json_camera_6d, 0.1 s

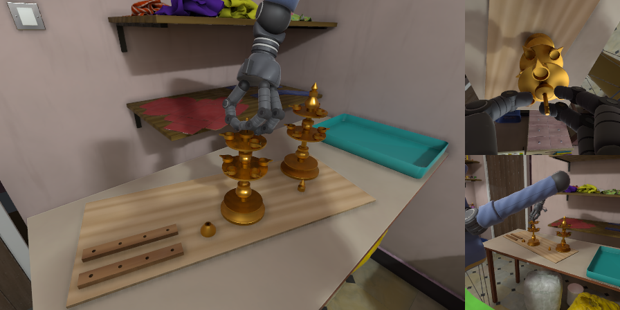R 28 -59 555, -24 96 14, 70 27 -66, 22, tips 0 -28 159, 15 28 161, -15 5 157. Camera 478, 2 -87 -49
{"arm": {"position": [0.028, -0.059, 0.555], "rotation": [0.672, 0.061, 0.738, 0.700, 0.272, -0.661], "gripper": 0.022, "thumb": [0.000, -0.028, 0.159], "index": [0.015, 0.028, 0.161], "middle": [-0.015, 0.005, 0.157]}}

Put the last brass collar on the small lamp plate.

{"arm": {"position": [0.030, -0.059, 0.556], "rotation": [0.672, 0.064, 0.738, 0.699, 0.272, -0.661], "gripper": 0.050, "thumb": [0.000, -0.035, 0.160], "index": [0.015, 0.036, 0.163], "middle": [-0.015, 0.039, 0.159]}}
